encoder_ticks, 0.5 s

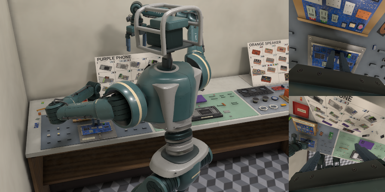R joints 138 43 -116 90 -56 99 -138, 447 -239 377, 0 0 -100, 0 -100 0, 110. L joints 71 27 -87 97 72 -87 40, 439 77 31, 0 1 -100, -50 -87 0, 15. Torso joints 385. Base. Camera -716 888 953, 61 -63 -48, -71 -70 1
3616,2532,726,3076,1407,3171,481,110,2853,2351,1059,3149,2871,1059,2509,15,385,0,0,2048

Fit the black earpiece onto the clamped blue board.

3616,2531,726,3074,1407,3171,481,110,2845,2350,1056,3142,2864,1067,2504,13,385,0,0,2048
